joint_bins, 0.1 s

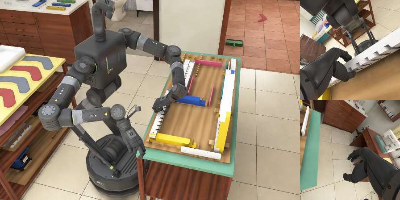R joints 62 77 -64 117 49 -72 67, 455 -390 139, 0 1 -100, 93 -37 0, 50, tips 15 14 124, 24 79 126, 6 80 126, -10 40 66, -21 39 59. L joints 79 10 -93 70 116 -92 -107, 391 2 62, -2 1 -100, 97 23 -1, 30, tips 14 -23 124, 25 -68 126, 7 -69 125, -10 -42 56, -22 -42 51. Torso joints 301. Base. Camera 963 -1125 1171, -39 68 -63, 88 48 -3

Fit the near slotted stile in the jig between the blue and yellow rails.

128 128 128 128 128 128 128 133 128 128 128 128 128 128 128 128 128 128 128 128 128 128 128 128 128 128 128 128 128 128 39 128 128 128 128 128 128 128 128 128 128 128 128 128 128 128 128 128 128 128
